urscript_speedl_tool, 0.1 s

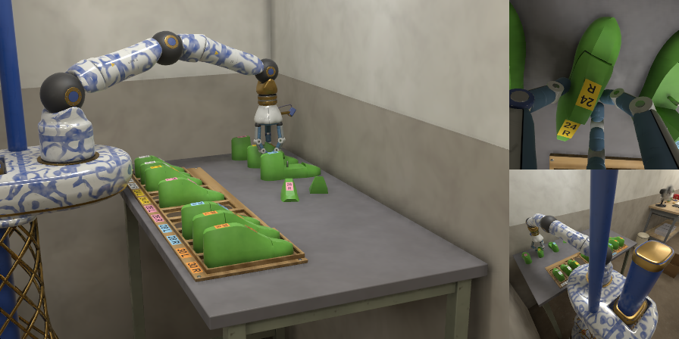R 37 556 2163, 3 100 -5, 4 -5 -100, 30, tips 0 -40 147, 10 11 147, -10 11 147. Base. Camera 1456, 0 27 96, 100 2 0

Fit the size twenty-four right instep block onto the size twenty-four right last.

speedl(in_tool([0.001, -0.003, 0.025, 0.00, 0.00, 0.00]), a=5)
rq_move(228)
set_thumb([0.000, 0.000, 0.000])
set_index([0.000, 0.000, 0.000])
set_middle([0.000, 0.000, 0.000])
set_base([0.000, 0.000, 0.00])
